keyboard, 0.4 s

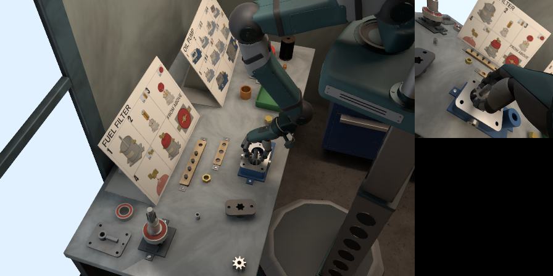R 136 1138 854, -6 98 -18, -94 0 33, 27, tips 15 26 124, 23 67 125, 6 68 125. Camera 1207, -2 77 64, 100 2 0

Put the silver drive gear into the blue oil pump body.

> f1 z5 thumb -2 -19 4 index 1 12 2 middle 0 10 3
